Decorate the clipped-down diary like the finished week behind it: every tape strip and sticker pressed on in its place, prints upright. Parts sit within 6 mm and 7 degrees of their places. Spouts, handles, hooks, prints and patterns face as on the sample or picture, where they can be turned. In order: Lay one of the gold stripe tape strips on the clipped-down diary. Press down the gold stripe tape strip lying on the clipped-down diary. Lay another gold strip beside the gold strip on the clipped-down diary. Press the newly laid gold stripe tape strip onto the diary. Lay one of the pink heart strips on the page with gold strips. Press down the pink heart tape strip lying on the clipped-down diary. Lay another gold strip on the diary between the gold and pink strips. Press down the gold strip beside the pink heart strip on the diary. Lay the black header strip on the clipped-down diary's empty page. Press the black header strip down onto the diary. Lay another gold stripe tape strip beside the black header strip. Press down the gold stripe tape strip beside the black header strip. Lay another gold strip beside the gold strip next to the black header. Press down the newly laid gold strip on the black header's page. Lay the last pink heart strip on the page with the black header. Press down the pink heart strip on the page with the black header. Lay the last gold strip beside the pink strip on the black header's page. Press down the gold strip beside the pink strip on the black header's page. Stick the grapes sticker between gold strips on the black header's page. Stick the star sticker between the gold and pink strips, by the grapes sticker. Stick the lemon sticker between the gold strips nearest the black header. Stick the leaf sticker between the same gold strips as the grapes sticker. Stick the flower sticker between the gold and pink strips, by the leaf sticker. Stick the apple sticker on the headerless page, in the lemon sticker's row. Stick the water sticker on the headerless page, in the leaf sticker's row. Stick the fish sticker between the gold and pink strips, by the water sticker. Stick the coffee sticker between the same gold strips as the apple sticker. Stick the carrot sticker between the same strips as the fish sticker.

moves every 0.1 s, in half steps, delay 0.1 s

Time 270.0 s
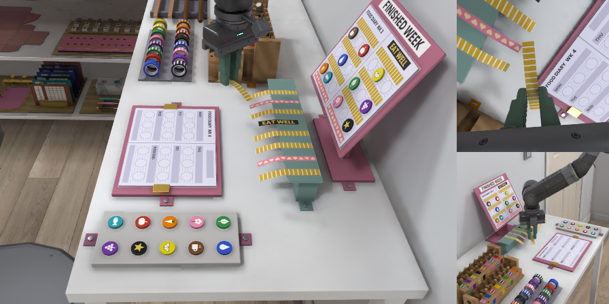C542 R510618437500600500422500437015e441501419

R465520482500538500500
R467532482500538500500
R467540482500538500500
R467544482500538500500
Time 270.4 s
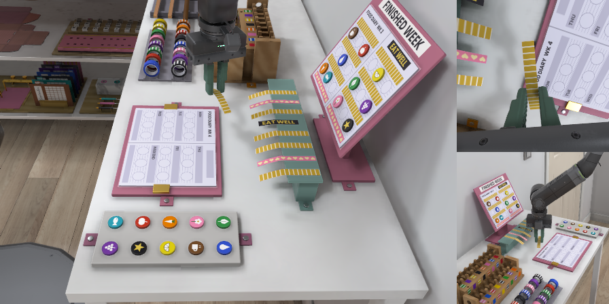C542 R503623433500600500407500462015e439499418

R470538485500538500500
R476530488500536500500
R481518491500530500500
R487508494500522500500
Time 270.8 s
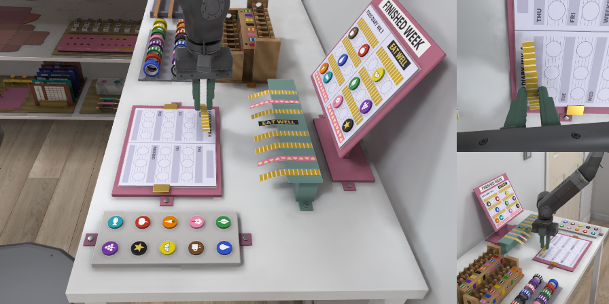C542 R498631430500600500401500489015e440500418

R492502497500512500500
R496500497
hold
hold
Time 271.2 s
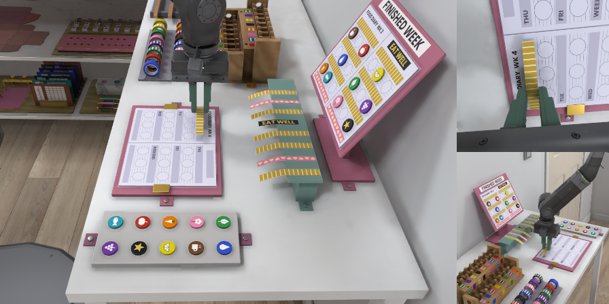C542 R496632430500600500400500497015e440500418

R498510500
R498520500
R498524498
R498522498
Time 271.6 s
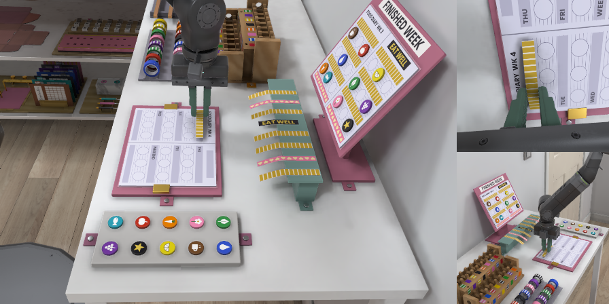C542 R496635430500600500400500497015e442501419

R498516500
R498510500500500500510
R500506500502500500507
hold
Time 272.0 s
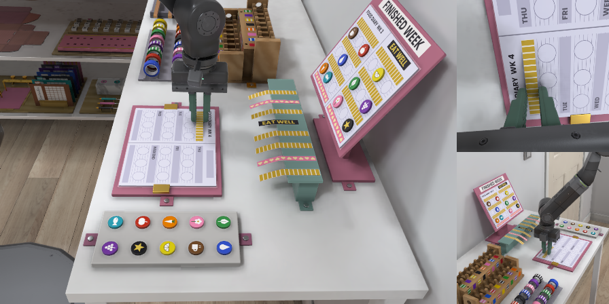C542 R496638429500600500400500497015e443504420

hold
hold
hold
R498496500
R500490500
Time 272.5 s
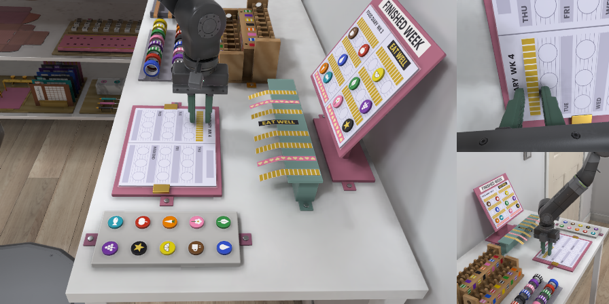C542 R496638430499600500400499497022e444504420

R502484502
R508484512500500498500
R515490521499500496500
R515500521499500496500
